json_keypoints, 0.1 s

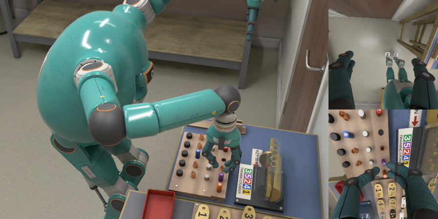R 471 -345 72, 4 -1 -100, 100 -3 4, 15, tips 0 -16 146, 12 15 146, -12 15 147. L 495 223 203, 0 0 -100, 0 -100 0, 126, tips 0 75 145, 12 -74 147, -12 -74 147. Base. Camera 492 -1180 974, -17 74 -65, 98 22 0
{"right": {"points": [465.9, -343.4, 192.2, 453.5, -343.9, 71.6, 488.0, -345.1, 73.0], "thumb": [0.0, -16.4, 145.5], "index": [11.5, 15.2, 146.5], "middle": [-11.5, 15.4, 146.8]}, "left": {"points": [495.2, 223.2, 323.0, 495.3, 150.0, 203.1, 495.1, 296.1, 203.0], "thumb": [0.0, 75.1, 145.4], "index": [11.5, -74.1, 146.5], "middle": [-11.5, -74.1, 146.5]}, "base": [0.0, 0.0, 0.000]}

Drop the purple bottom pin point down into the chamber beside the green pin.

{"right": {"points": [465.5, -343.5, 175.6, 453.1, -343.9, 55.0, 487.7, -345.1, 56.5], "thumb": [0.0, -16.2, 145.4], "index": [11.5, 14.7, 146.5], "middle": [-11.5, 15.1, 146.8]}, "left": {"points": [495.2, 223.2, 323.1, 495.3, 150.1, 203.1, 495.1, 296.2, 203.1]}}
